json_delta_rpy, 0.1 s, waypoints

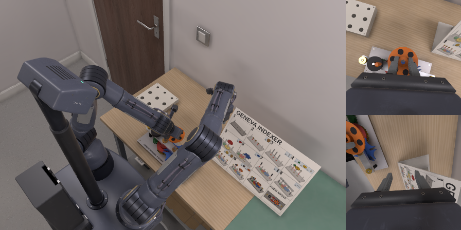R 553 -139 222, 0 0 -100, 99 -16 0, 62. L 415 -10 167, 48 11 -87, 21 -98 0, 26. Base. Camera -132 -559 1292, 43 44 -79, 72 -69 0

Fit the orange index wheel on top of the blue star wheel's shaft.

{"right": {"position": {"x": 0.0, "y": 0.4, "z": 0.0}}, "left": {"position": {"x": -6.0, "y": -6.9, "z": -10.9}, "rotation": {"roll": -0.1, "pitch": 0.2, "yaw": -0.5}, "grip": 0.00}, "base": {"forward": 0.3, "left": -0.9, "turn_left": 0.0}}
